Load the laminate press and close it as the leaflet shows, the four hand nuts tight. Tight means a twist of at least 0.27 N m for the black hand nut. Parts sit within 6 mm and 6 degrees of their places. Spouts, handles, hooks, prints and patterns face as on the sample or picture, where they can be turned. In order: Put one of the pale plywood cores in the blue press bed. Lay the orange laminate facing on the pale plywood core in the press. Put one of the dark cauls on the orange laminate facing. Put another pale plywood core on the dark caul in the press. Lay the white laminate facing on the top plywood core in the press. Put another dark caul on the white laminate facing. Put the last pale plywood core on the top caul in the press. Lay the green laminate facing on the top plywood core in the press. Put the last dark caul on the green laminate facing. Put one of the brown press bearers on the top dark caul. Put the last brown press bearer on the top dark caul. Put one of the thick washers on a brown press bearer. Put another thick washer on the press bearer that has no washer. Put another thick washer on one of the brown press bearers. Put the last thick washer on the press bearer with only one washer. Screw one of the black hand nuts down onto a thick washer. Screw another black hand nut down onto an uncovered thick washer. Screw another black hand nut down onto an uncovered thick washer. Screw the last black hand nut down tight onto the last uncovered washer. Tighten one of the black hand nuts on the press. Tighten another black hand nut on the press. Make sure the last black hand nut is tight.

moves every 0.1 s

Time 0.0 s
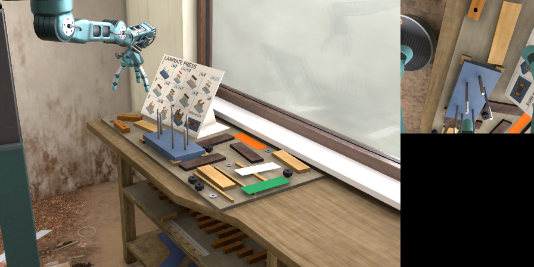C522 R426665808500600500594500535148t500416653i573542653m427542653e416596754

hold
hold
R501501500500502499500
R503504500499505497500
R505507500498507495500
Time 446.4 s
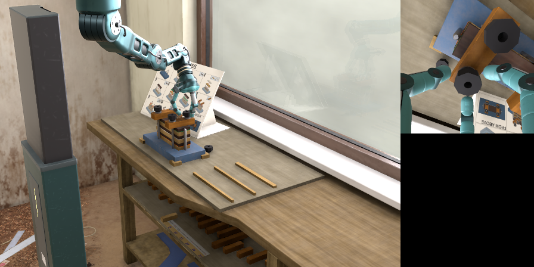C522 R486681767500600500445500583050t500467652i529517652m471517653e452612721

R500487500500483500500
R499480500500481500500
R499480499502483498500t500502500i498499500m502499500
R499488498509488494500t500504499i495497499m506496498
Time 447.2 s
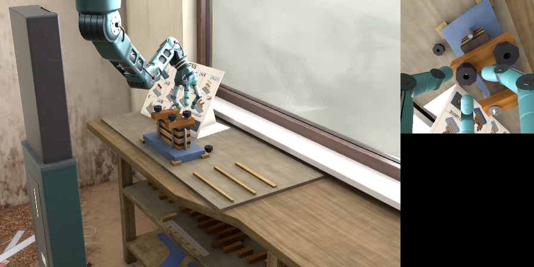C522 R485673764500600501411499546044t500470652i527515652m474515652e446628711

R498500490497469501500
R497500488500468500500
R497500488500468500500
R498499488500468499500
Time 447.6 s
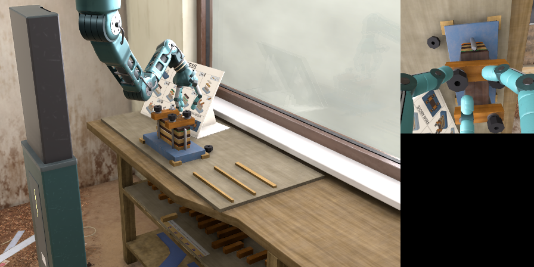C522 R484673760500600500400500500045t500470653i527516653m473515653e444636703

R498500489500468499500
R497500490500468500500
R497500490500470500500
R498500491500475500500
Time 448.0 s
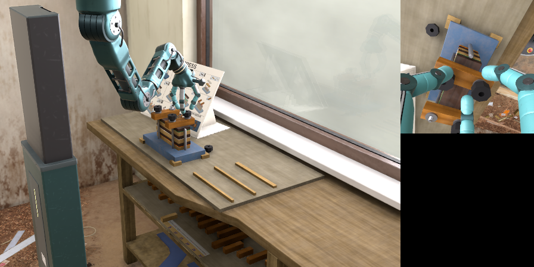C522 R483673755500600500410500457045t500470653i527516653m473515653e442642694

R499500493500481500500
R499500495500487500500
R499501498500492500500
R500500500
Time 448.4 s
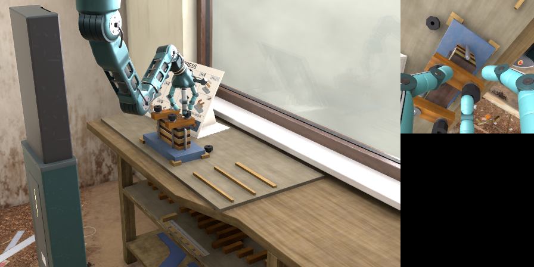C522 R483673754501600500419501442045t500470653i527516653m473515653e442645690

hold
hold
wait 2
R500501499
hold
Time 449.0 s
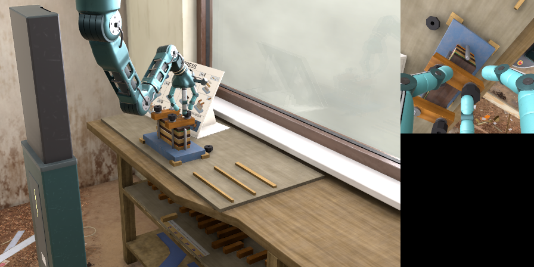C522 R483673754500600500419500442045t500470653i527516653m473515653e442645690

hold
hold
B503500500
B513500500
B529500500
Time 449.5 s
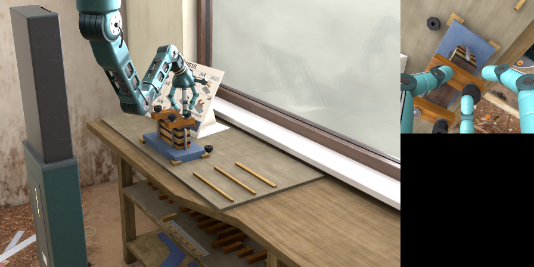C522 R484673754501600500419501442045t500470653i527516653m473515653e444645691

B543500500
B551500500
B551500500
B544500501
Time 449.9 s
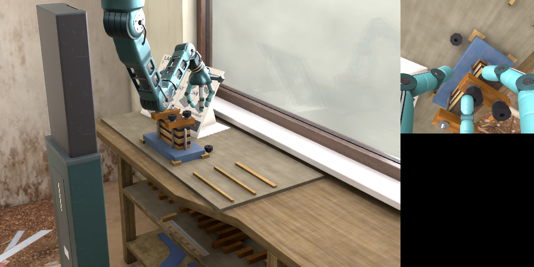C522 R502673765500600500419500442045t500470653i527516653m473515653e461645701

B531500501
B515500500
hold
hold
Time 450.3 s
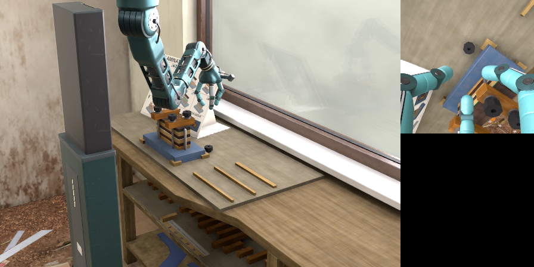C522 R509673769500600500419500442045t500470653i527516653m473515653e468645706

hold
hold
R502502501500500501500
R501501501
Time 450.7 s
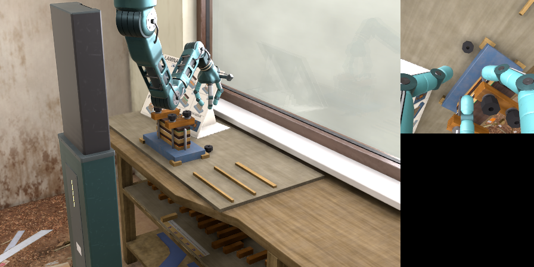C522 R508673769500600500419500442045t500470653i527516653m473515653e468645705

hold
hold
hold
hold
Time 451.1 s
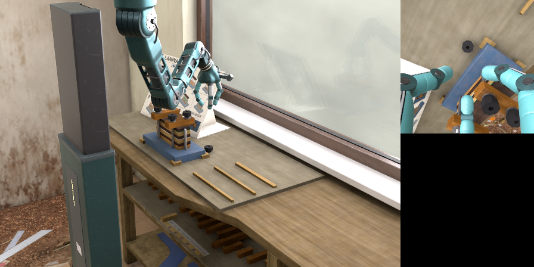C522 R508673769500600500419500442045t500470653i527516653m473515653e468645705

R506499510
R513499521
R520499535
R525502544
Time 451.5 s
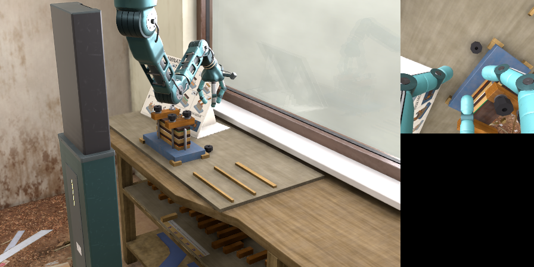C522 R513673777499600500419500442045t500470653i527516653m473515653e472640712

R527504548
R527506547
R525508543503500498500
R522509538506500497500
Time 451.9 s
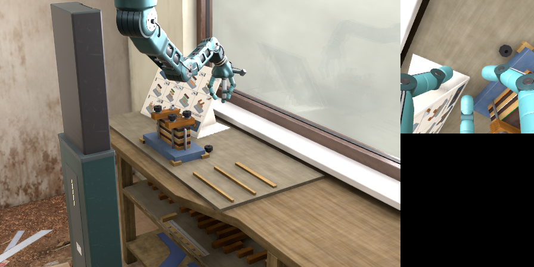C522 R524675797500600500419500442045t500470653i527516653m473515653e480623727

R514516525506500497500
R502526504503500498500
R489533482499500500500
R480530467497500501500
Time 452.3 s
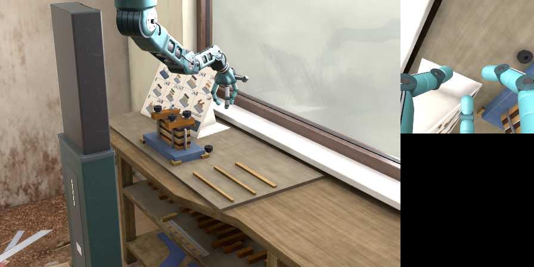C522 R526685800502600503419503442045t500470653i527516653m473515653e481621729

R476526459497500502500
R474524456
R475525456499500501500
R476527458499500500500
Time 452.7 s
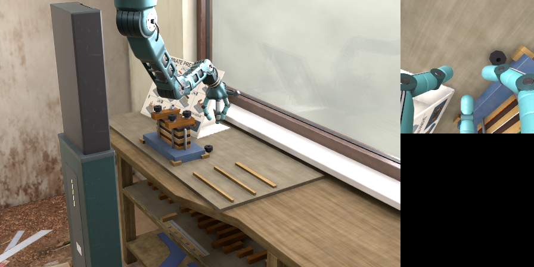C522 R515696782500600501419500442045t500470653i527516653m473515653e472640712

R480528464
R485528473
R490524483
R495518492
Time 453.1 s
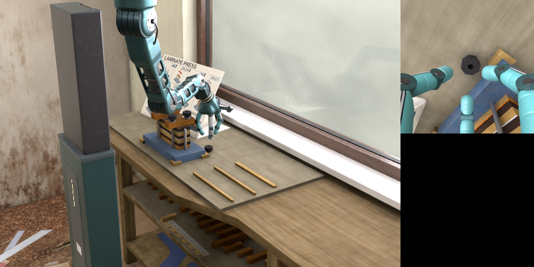C522 R508707769500600500419500442045t500470653i527516653m473515653e465648700

R498512498
hold
R500501500
hold
hold
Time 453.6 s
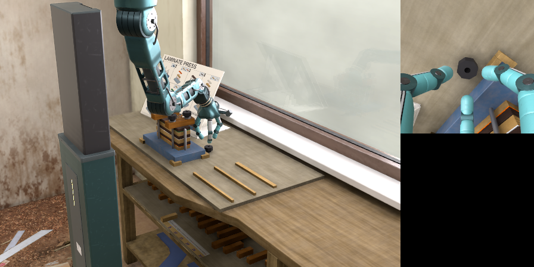C522 R508710769500600500419500442045t500470653i527516653m473515653e465648699

R500511500
R500521500
R500521500
R500515500
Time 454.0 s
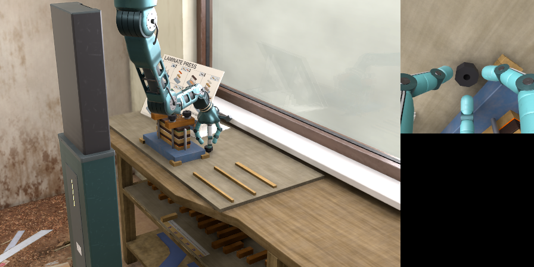C522 R508717769500600500419500442045t500470653i527516653m473515653e465648700

R500513500
R500512500
R500508499
hold
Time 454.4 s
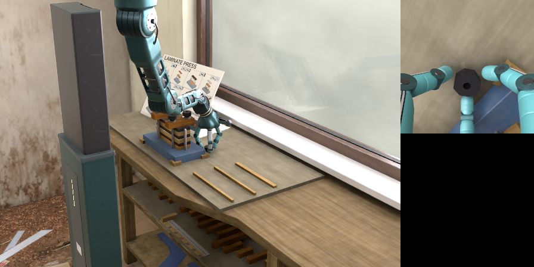C522 R508722769500600500419500442045t500470653i527516653m473515653e466647701

hold
Rt500503500i497498500m503498500
Rt500506500i492496500m507496500
Ri491495500m509495500
Rt500506500i495497500m505497500
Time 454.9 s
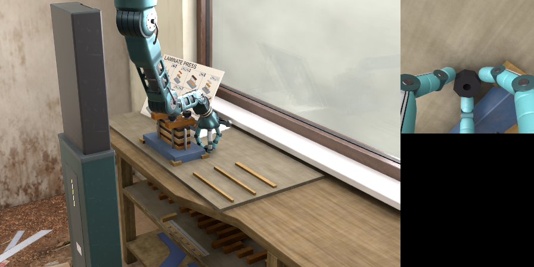C522 R508722769500600500419500442034t500474653i522512653m478513653e466647701

Rt500503500i499499500m501500500
Rt500505498i494497497m506497497
Rt500508496i488493494m511493494
Rt500511494i485491492m516491492
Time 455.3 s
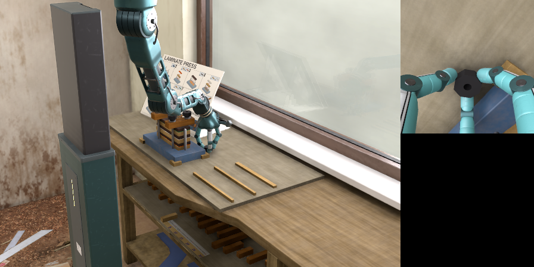C522 R508722768500600500419500442031t500476652i520512652m480512652e466647701

Rt500511495m514492493
hold
hold
R500495501
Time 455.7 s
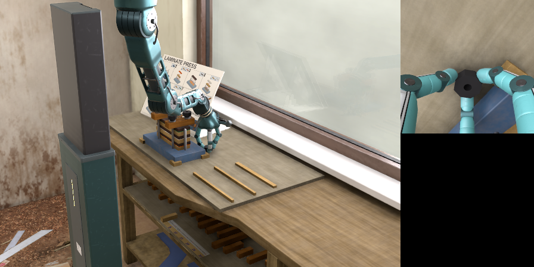C522 R508722768500600500419500442030t500477652i520512652m480512652e466647701

R500490501
R500485500
R500480500
R500468504500499500500
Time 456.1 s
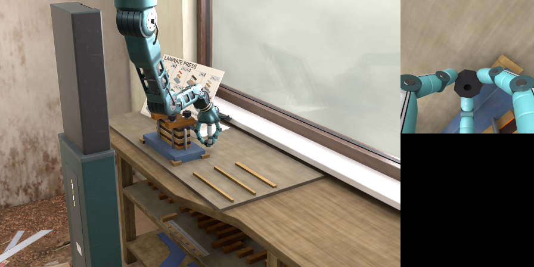C522 R508714769500600500419500442030t500477652i520512652m480512652e465648699

R498457510500498500500
R496453518500496501500
R493455525499494501500
R489459530499492500500
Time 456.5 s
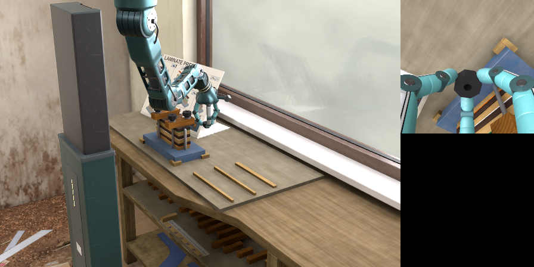C522 R506695777500600500423500436030t500477652i520512652m480512652e466646704

R486462532500490500500
R480465532500488500500
R474468531500487500500
R466472527500486500500
